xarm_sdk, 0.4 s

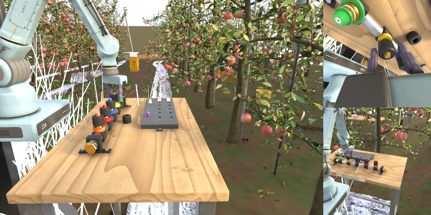R 434 59 944, 0 0 -100, 84 -54 0, 43. Camera 638 -800 1155, 1 95 -30, 100 -1 0
arm.set_servo_cartesian([433.8, 58.5, 943.6, -180.0, 0.1, 57.1])
arm.set_gripper_position(510)

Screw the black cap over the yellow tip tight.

arm.set_servo_cartesian([431.5, 40.2, 944.0, -180.0, 0.1, 109.9])
